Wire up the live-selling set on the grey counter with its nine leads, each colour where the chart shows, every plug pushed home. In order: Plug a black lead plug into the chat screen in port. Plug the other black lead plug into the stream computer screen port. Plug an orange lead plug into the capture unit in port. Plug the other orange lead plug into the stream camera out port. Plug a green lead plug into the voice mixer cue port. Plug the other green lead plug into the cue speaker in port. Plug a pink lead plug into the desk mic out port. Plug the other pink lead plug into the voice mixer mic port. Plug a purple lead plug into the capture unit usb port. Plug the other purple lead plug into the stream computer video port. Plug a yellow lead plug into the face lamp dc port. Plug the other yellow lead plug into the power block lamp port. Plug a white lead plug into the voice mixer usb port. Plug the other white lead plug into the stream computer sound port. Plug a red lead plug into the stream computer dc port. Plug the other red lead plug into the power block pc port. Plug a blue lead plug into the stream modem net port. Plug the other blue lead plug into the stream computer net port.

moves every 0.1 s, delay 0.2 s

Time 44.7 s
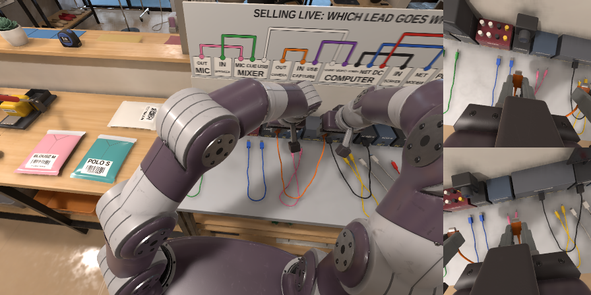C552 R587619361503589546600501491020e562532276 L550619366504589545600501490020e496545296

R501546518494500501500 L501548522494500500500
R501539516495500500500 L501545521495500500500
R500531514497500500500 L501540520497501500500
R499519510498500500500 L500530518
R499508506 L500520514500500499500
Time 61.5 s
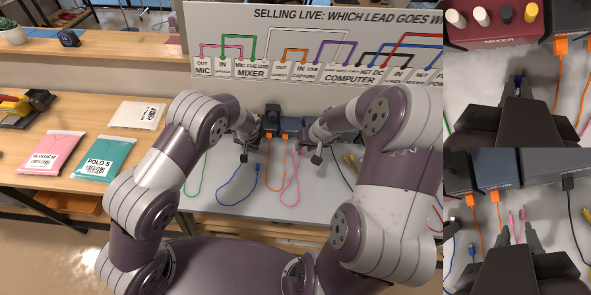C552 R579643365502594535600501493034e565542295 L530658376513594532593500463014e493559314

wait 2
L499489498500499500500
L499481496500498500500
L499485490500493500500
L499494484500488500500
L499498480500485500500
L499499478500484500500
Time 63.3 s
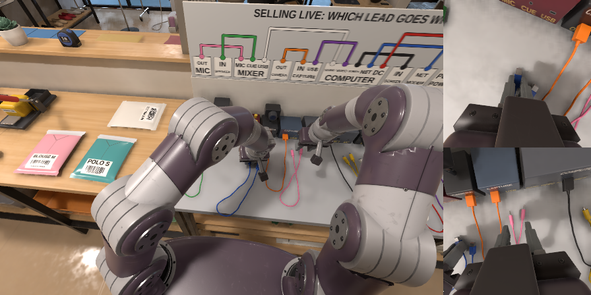C552 R579643365502594535600501493034e565542295 L530657360498594534600500506014e497555304

L499499499500500500515
L499499500500500500510
hold
L499499499
L499497499
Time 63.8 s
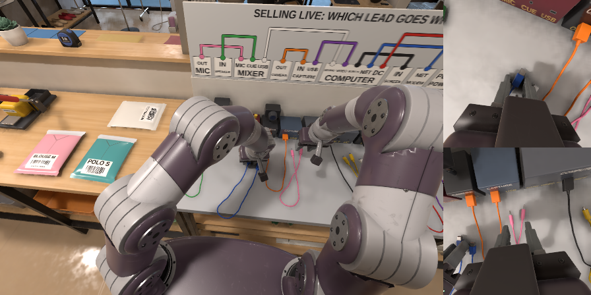C552 R579643365502594535600501493034e565542295 L530658360498594534600500506024e497555304

L499487499
R498499499500500499486 L498476499500500500496
R490499501 L492469498
R480499503 L484468497500501500500
R466500506 L473478495
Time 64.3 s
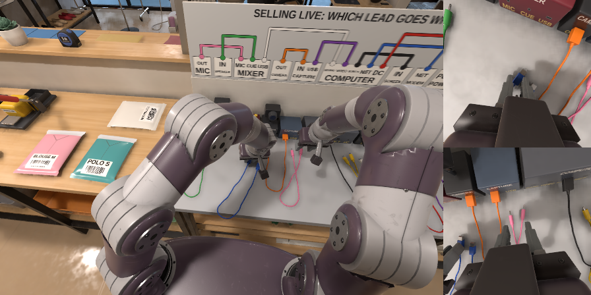C552 R579643365502594535600500493022e565542295 L530653360498594534600500506020e495552302

R453501508 L463489493500502500500
R447501510 L458494492500503500500
R446501510500501501500 L457494492
R446501510 L457494492500502501500
R446501510 L457495491500503501500
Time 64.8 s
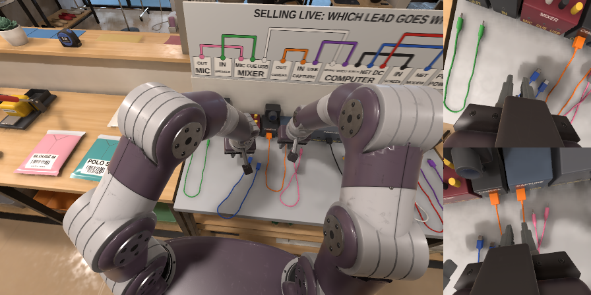C552 R560644369503594535600499493020e556543298 L515643357500594535600500502020e484543296

R445502510500500500500 L457495491
R445502510 L457495492500502501500
R446501510 L457495492500503501500
R446501510 L458494493
R446501510 L458494493500502501500
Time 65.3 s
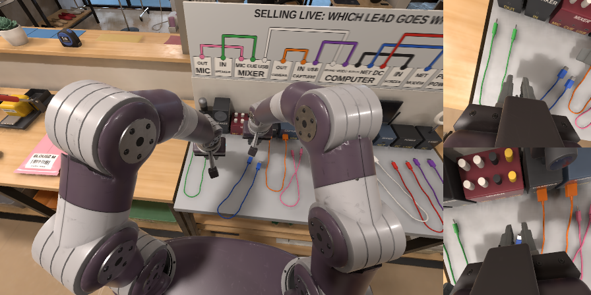C552 R531645374504594534600499492020e543547303 L493640353501594535600500497020e471537288

R446502510500500501500 L457494492500502501500
R447501510500501501500 L457494492500502501500
R449501509 L459494492499502501500
R459501508 L468496494499502501500e492495496
R472501505 L477497496
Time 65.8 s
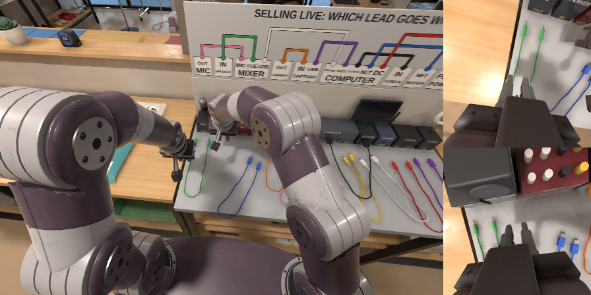C552 R503646380504594534600499491020e528556308 L470638349503594535600499493020e463533281

R486500503 L487498497
R495500500 L495499498500500501500
hold
R500499499
hold
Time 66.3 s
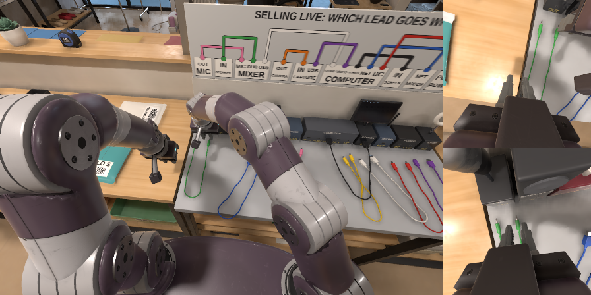C552 R490647382504594534600500491020e521563310 L460637347504594534600500490020e460533279

hold
hold
hold
R502499499 L502499498
R503499499
L502499499
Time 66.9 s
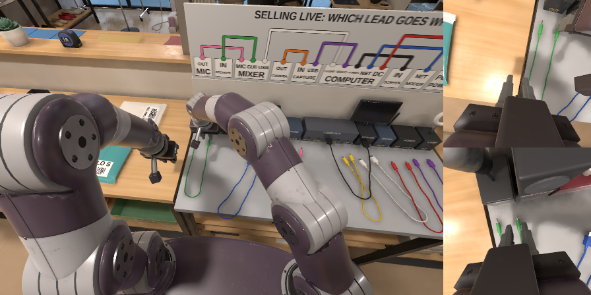C552 R489647382503594534600500491020e521563311 L460637347503594534600500490020e460533279

hold
hold
R501507499
R501515499
R501520499
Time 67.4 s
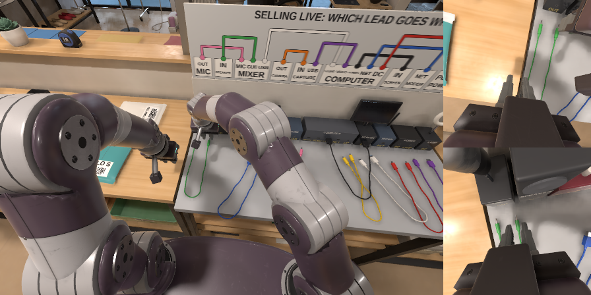C552 R490647382503594534600500491020e521562311 L460637347503594534600500491020e460533279

R500520499
R500516499
R501511498501500500500
R501505499
hold
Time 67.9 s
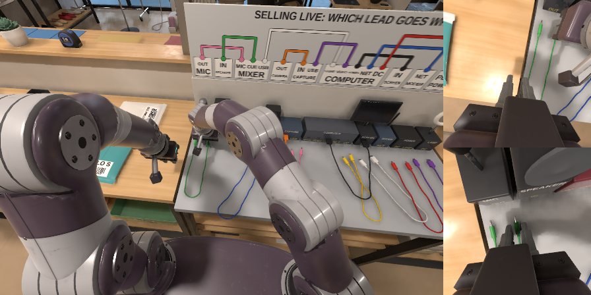C552 R490657382503594534600500491020e520567313 L460637347503594534600500490020e460533279

hold
R501499499500500500480
hold
hold
hold
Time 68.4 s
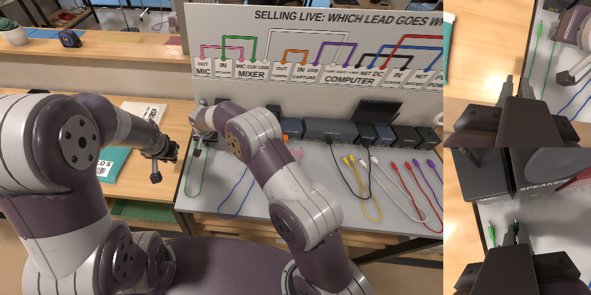C552 R490658382503594534600500491010e519568313 L460637347503594534600500490020e460533279

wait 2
R501488499
R501477499 L501499500
R505468498 L504501505
R510467498 L508503513
R518478498 L513507526
R526490497 L518510538
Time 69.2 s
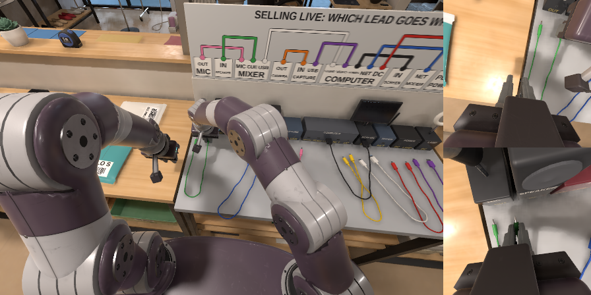C552 R491650382503594535600500491010e521563311 L461638348503594534600500491020e461533281

R530497497 L521511544
R530497496 L522511544
R530497495 L521511543
R528496495 L520511541
R522497496500500500500 L516508533
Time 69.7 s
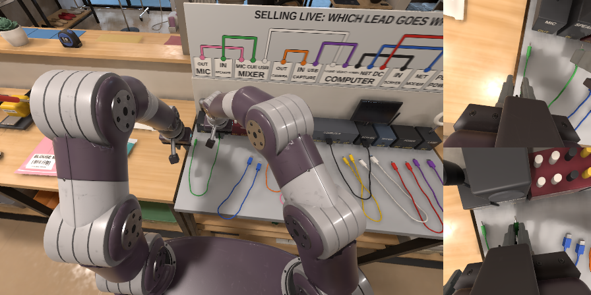C552 R502645381503594534600500491010e529556308 L468643365503594533600500491020e464539300

R515498497 L511505523
R509499498 L507501512
L503500505
hold
hold
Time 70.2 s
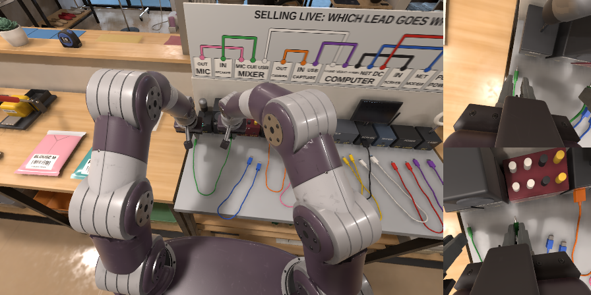C552 R513644380503594535600500491010e534552306 L476648383503594533600500491020e467547312

R501499499
hold
hold
L500506499500498500500
L499514500500496500500
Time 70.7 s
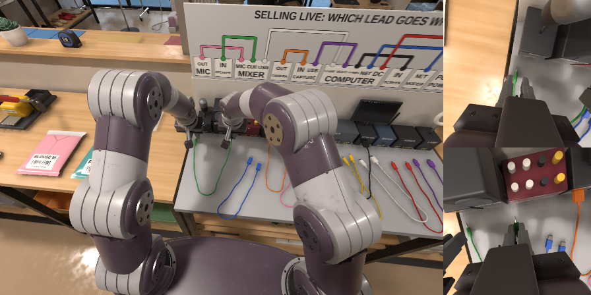C552 R513644380503594534600500491010e534552306 L476648384503594534600500491020e468547313

R500499499 L500519500500497500500
L500521499500498500500
L500517498
L500511498
L500504499
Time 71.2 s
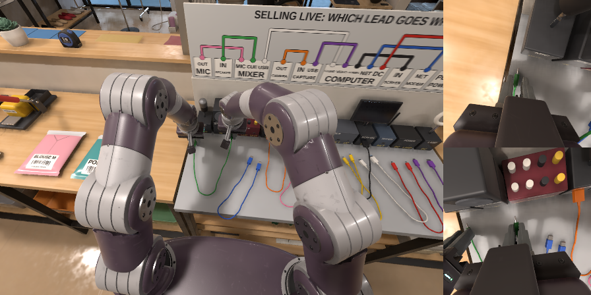C552 R513644380503594534600500491010e534552306 L476657384502594534600500495020e468551317

hold
hold
L501499499500500500480
hold
hold
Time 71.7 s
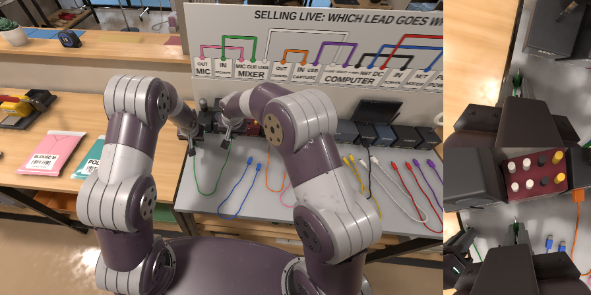C552 R513644380503594534600500491010e534552306 L476659384502594534600500495020e469553318

hold
hold
hold
L500488499
R501497498 L500475498501500500500
R502489493502499500500 L502462494502500500500
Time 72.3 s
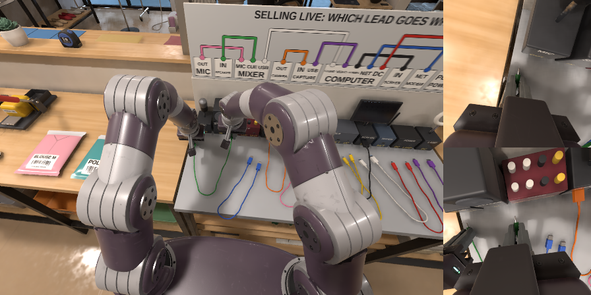C552 R513644380503594534600500491010e534552306 L476659384502594534600500495009e469553318

R503479488503499500500 L503454488503501500500
R504469483504500500500 L505450482504502500500
R505464479505501499500 L507451479505503500500
R511464478505501499500 L513456478505503500500
R519468479504501500500 L520462478504503499500
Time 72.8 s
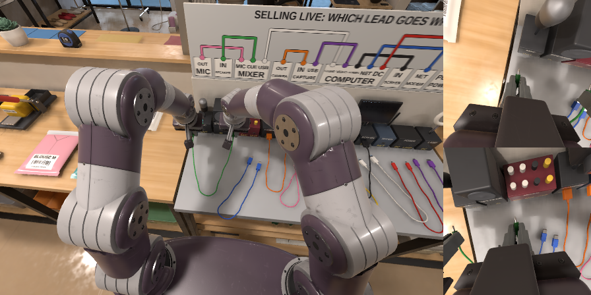C552 R515634374503592539600501492010e536546299 L477637379503592540600500493009e467542304

R530481483 L533478482
R536498489500500501500 L541496489499501498500
R527518503498500505500 L538517502497501495500
R513532515496500509500 L528532512495501491500
R500541523496499511500 L519541520493501489500
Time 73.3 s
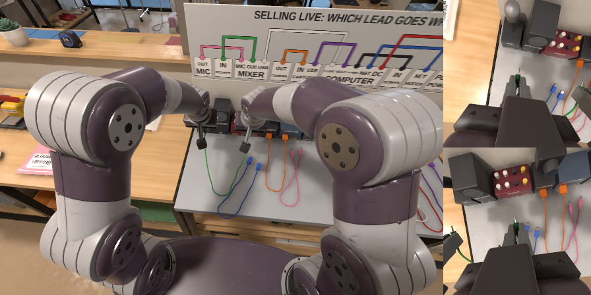C552 R527625367501590544600503491010e544537286 L492625371506590543600499490009e469535291

R494542525496499511500 L513543523493501488500
R495539523497500510500 L510540522495501490500
R497533521499500508500 L508534520497500493500
R499525517500500505500 L506526516499500496500
R500518512 L503519512
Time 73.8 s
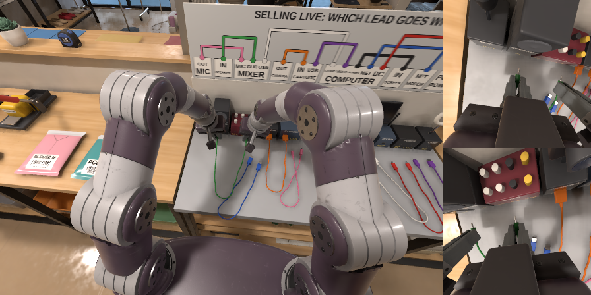C553 R527646378485592536598520491010e546548303 L500646381522592532598480490009e473546309

R500510507 L501510507
R500504503 L500504503
hold
hold
hold
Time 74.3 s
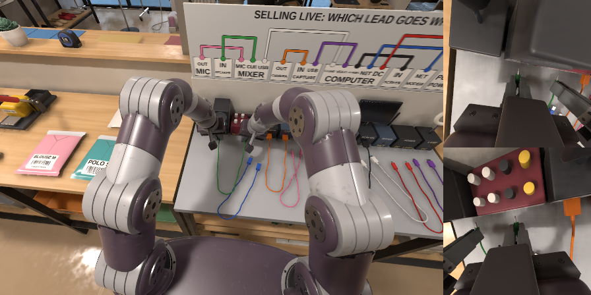C552 R527653383482592536597523491010e546555311 L501653386524592532597478490009e475554318

hold
hold
R499499500 L499499500
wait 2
R500499499
hold
R500499500 L500499500
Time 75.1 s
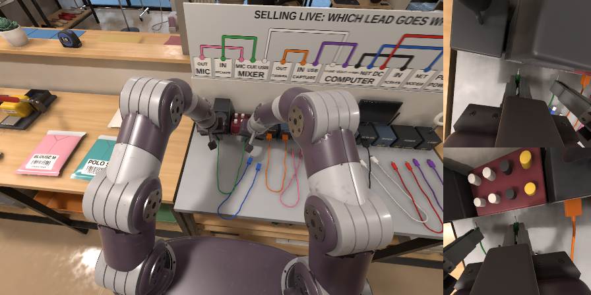C552 R527653384482592536597523491010e546555311 L501654387524592532597478490009e474554318

R500499504 L501499504
R500499509 L502500509500500499500
R501499511 L502500511
R501500509 L501499510
R501499505501500500500
L500499503
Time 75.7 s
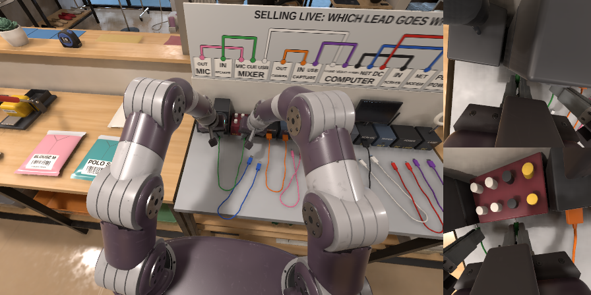C552 R527653387482592536597523491010e546557313 L502654390525592531597477490010e475556320

hold
hold
R500499504 L500498504
R501499508 L501498508
R501499509 L501499510
R501499510 L501499511
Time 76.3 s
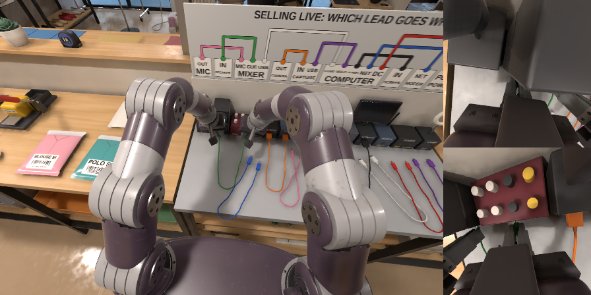C552 R527653389482592536597523491010e546558315 L502654392525592531597477490009e475557322

R501499508
hold
R500499502 L500499502
R500499498 L500499499
R500499497 L500499498
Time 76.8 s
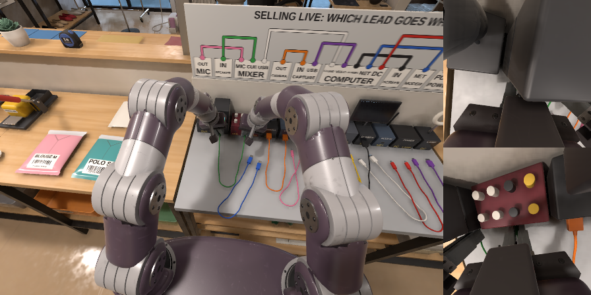C552 R528653391482592535597523491010e547560317 L502654394525592531597477490010e475558324

hold
hold
hold
R500499498500500500514 L500499499500500500515
hold
hold
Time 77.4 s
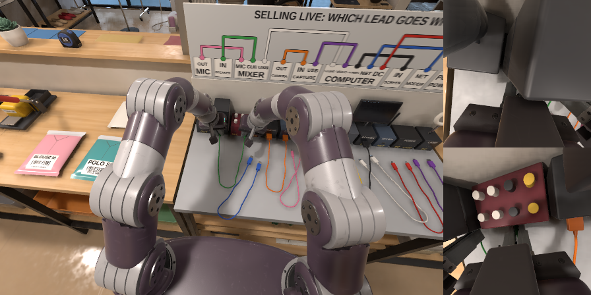C553 R527653390482591537597523491010e546558314 L502654392525591532597477490009e475557321

hold
hold
hold
R499489496 L499488496
R500478492 L500478493
R506472487500501499500 L506473489501500501500
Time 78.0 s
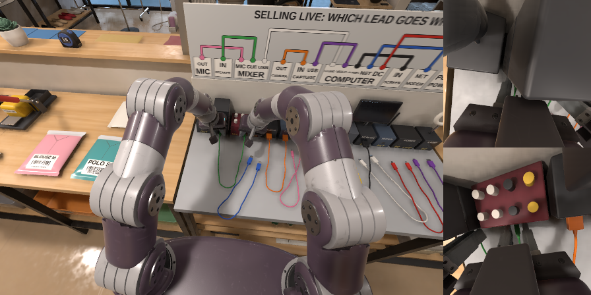C552 R527653390482591536597523491024e546558314 L502654393525592531597477490024e475557322

R514475482500502498497 L514475486500500502496
R525485477499503497500 L525485485500501503500
R536495473498503496500 L534495486500501505500
R542500471498504495500 L539501485500501505500
R543501470499505494500 L541501485501501505500
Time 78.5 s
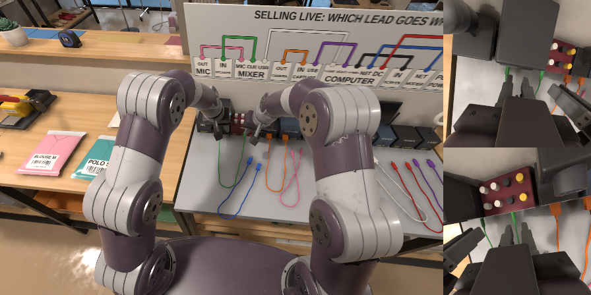C552 R533642382485592537597520488021e549549305 L508643388523592532597479490020e477550315

R543501468499505494500 L541500484501501505500
R543501468498505494500 L540500483500501505500
R543501468498505494500 L540500484500501505500
R543501468498505494500 L540500484501501505500
R543501468498505494500 L540500484501501505500
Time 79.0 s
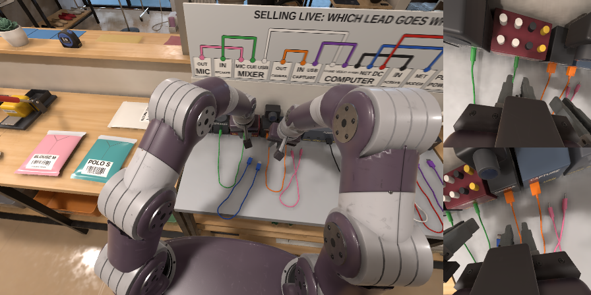C552 R555643367496593536597511481021e556542295 L529643380514594533599490488020e490552311

R541501470498504494500 L538500485501501504500
R533500476499503495500 L530500488501501503500
R523500482499503496500 L520500491501500502500
R512500490 L509500495
R504499496499501499500
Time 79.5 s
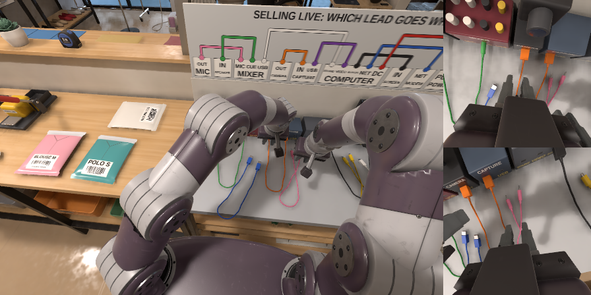C552 R576643352507594535596502474021e561539286 L549644373505594534599499487020e503558309

L499499500
hold
B500499500
B500490500
B500476500
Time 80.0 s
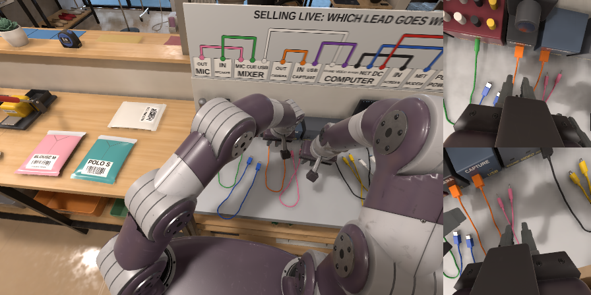C552 R579644350509594533596500472021e562538285 L552644372504594534599500487020e505559308

B500462500
B500455500
B500457500
L499499499 B500468500
B500484500
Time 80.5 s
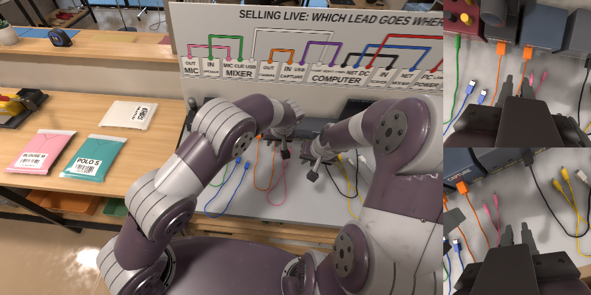C552 R580644350510594533596500472021e562538285 L552644372505594534599500487020e505559308

hold
hold
hold
hold
hold
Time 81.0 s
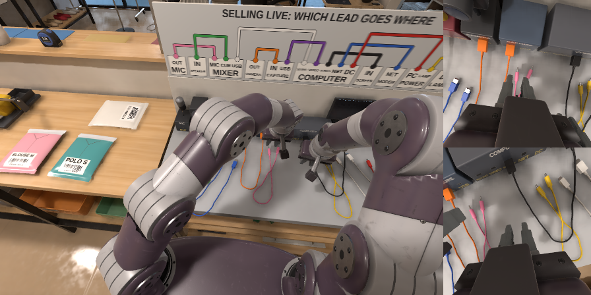C552 R579643350510594533596500472021e561538285 L551644372505594534599500487020e504559308

hold
hold
L498509499500498500500
L499521499500496500500
L499527500500496500500
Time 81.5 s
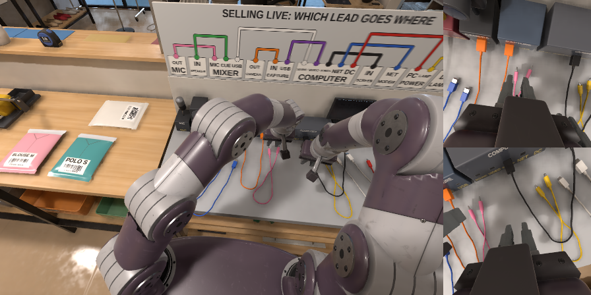C552 R579644350509594533596500472021e562538285 L552644372504594534599500487020e505559308

L499527500500497500500
L499521499
L498515498
L499507499
hold
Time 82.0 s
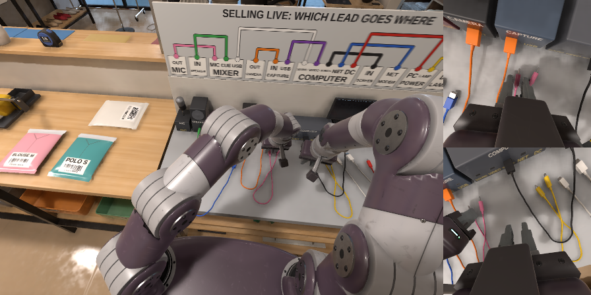C552 R579644350509594533596500472021e562538285 L552657372502594534600500493020e508566311

hold
L499499499500500500479
hold
hold
hold
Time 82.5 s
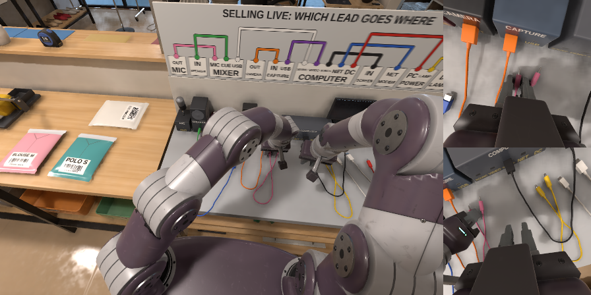C552 R579644350509594533596500472021e562538285 L552659372502594534600500493015e508567311

hold
hold
L499487499
R499499500 L498475499
R495500504 L493468500
R490500510 L485469501
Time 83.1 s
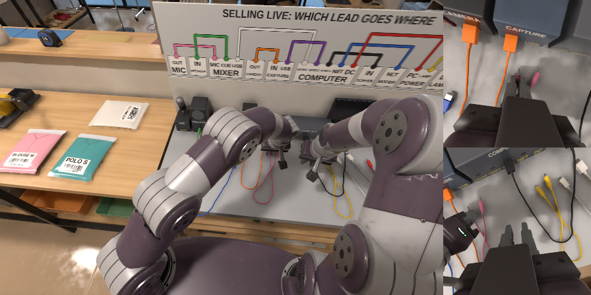C552 R579644350509594533596500472021e562538285 L552659372502594534600501493009e508566311

R481502522 L470478503
R473504532 L458489504500501500500
R468505538 L451496505
R468504538 L450496505500501500500
R474503530 L460497503
